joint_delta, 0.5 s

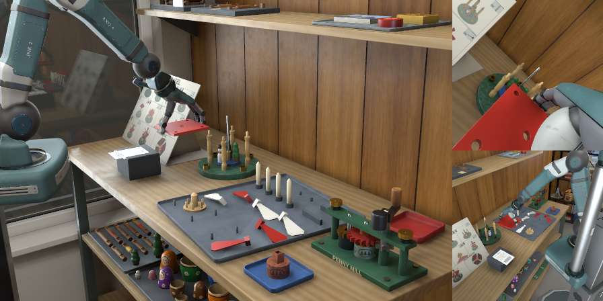R joints -28 11 127 6 1, 476 241 184, -1 0 -100, 89 47 -1, 96, tips 16 -21 118, 22 110 121, 4 107 125. Torso joints 637. Base. Camera 422 -1375 637, 11 94 -31, 99 -12 -3

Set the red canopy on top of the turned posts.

R500500500499500500t499504501i499494502m500492501 B500500641
